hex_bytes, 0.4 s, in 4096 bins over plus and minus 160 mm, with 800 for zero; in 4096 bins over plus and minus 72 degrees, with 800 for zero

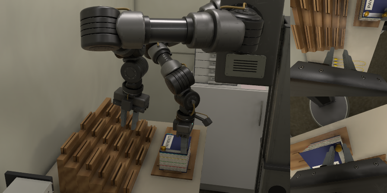R 150 721 1230, 0 100 0, -28 0 -96, 26. L -56 571 1135, -11 99 11, 92 14 -36, 28. Base. Camera 830, 0 38 92, 100 0 0

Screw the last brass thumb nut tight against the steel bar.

7FF8027F87FE8015FAC41800800800800800800BFC800800800
